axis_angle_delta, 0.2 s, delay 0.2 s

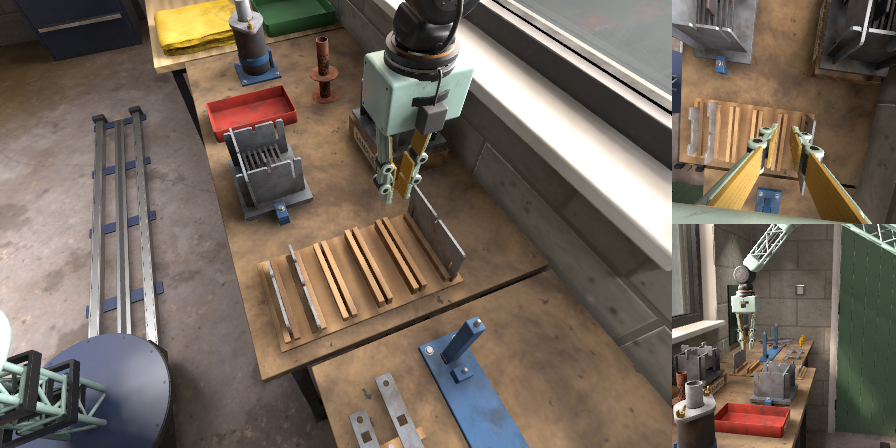R 922 -79 955, -2 1 -100, 100 -1 -2, 24. Camera 679 -438 1429, 19 55 -81, 93 -37 -3

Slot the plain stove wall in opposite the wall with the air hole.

position: 5.2 -5.3 -0.5; rotation: -0.48 -0.87 -0.13 0.9
